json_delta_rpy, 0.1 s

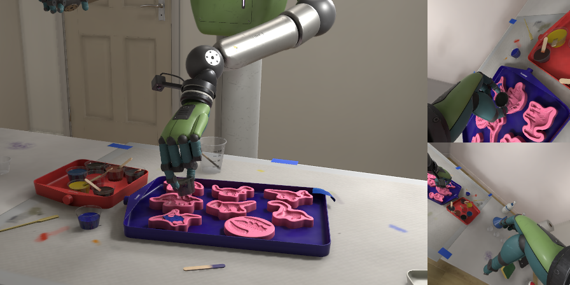R 573 -165 345, 0 0 -100, 98 20 0, 96, tips 15 -12 123, 21 106 124, 4 106 125, -13 107 122, -28 104 102. L 760 256 62, 2 17 -98, -100 1 -2, 22, tips 15 -21 125, 15 -72 125, 6 -44 67, -10 -42 59, -22 -41 54. Camera 1494 709 400, -84 -45 -30, -48 88 2

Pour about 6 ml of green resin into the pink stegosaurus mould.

{"left": {"position": {"x": -0.2, "y": -0.1, "z": 0.6}, "rotation": {"roll": 1.6, "pitch": 0.0, "yaw": 0.0}, "grip": 0.07}}
